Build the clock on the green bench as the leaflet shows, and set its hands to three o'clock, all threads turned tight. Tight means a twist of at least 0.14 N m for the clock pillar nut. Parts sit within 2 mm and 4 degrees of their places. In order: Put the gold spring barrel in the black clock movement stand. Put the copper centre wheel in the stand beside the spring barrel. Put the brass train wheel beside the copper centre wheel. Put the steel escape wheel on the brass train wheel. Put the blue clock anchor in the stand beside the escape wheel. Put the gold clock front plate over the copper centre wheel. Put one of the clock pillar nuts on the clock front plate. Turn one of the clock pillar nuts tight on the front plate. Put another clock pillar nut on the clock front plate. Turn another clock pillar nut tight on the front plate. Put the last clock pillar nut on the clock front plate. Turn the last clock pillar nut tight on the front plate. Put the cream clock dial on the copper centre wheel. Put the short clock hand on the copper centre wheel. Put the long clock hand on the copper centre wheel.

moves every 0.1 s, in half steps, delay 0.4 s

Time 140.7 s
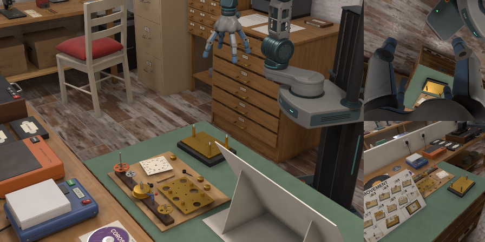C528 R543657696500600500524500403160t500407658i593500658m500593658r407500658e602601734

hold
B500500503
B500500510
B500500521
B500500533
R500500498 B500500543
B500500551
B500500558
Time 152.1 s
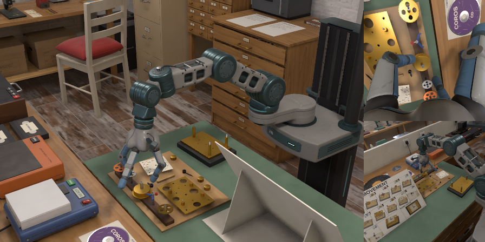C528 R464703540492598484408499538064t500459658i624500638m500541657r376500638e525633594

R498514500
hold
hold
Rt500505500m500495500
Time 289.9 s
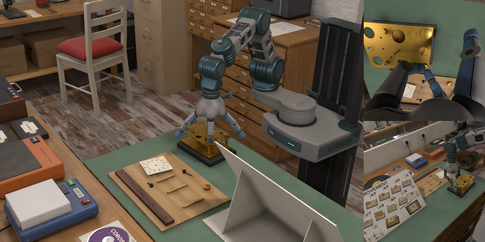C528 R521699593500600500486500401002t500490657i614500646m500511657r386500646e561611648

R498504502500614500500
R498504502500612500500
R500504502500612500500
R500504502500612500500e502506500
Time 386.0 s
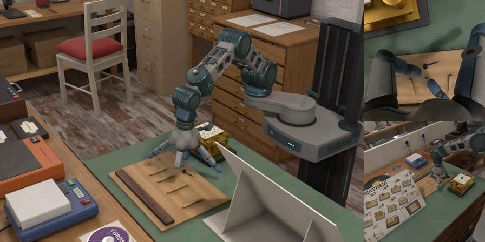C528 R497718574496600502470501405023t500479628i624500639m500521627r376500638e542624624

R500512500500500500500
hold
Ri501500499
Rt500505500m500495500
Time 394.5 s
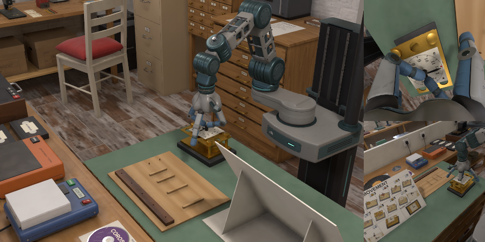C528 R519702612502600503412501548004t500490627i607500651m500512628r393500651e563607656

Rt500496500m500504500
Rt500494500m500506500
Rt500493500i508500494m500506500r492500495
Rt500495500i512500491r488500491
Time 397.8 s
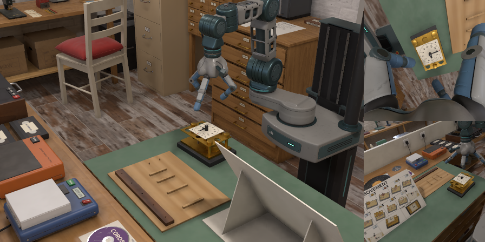C528 R523670613502600503412501548059t500461642i624500638m500539642r376500638e571602664

hold
hold
hold
hold
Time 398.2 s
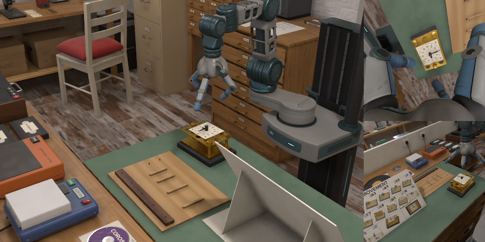C528 R523670613502600503412501548059t500461642i624500638m500539642r376500638e571602664

done
